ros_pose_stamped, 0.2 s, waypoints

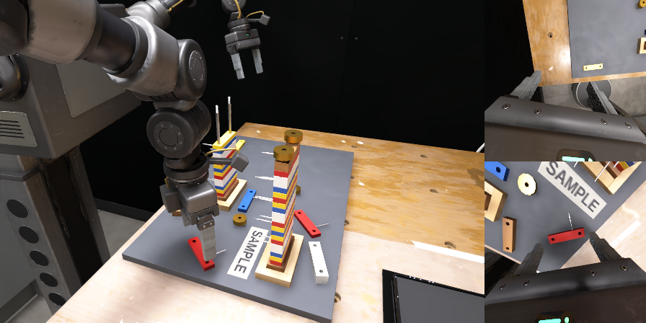R 444 -235 63, 3 4 -100, 66 -75 0, 89. L 425 347 219, 27 -13 -96, -44 -90 0, 89. Base. Camera 612 -627 436, -19 86 -48, 98 21 -1
right_pose: {position: {x: 0.4441, y: -0.2351, z: 0.0627}, orientation: {x: -0.935, y: -0.353, z: -0.022, w: 0.010}}
right_gripper: {position: 0.0888}
left_pose: {position: {x: 0.4252, y: 0.3473, z: 0.2191}, orientation: {x: 0.964, y: -0.221, z: 0.146, w: 0.034}}
left_gripper: {position: 0.0889}
base: {forward: 0.0000, left: 0.0000, turn_left: 0.000}

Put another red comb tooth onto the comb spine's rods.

right_pose: {position: {x: 0.4455, y: -0.2357, z: 0.0613}, orientation: {x: -0.935, y: -0.355, z: -0.024, w: 0.008}}
left_pose: {position: {x: 0.4254, y: 0.3472, z: 0.2191}, orientation: {x: 0.964, y: -0.221, z: 0.146, w: 0.034}}
base: {forward: 0.0001, left: 0.0000, turn_left: 0.000}
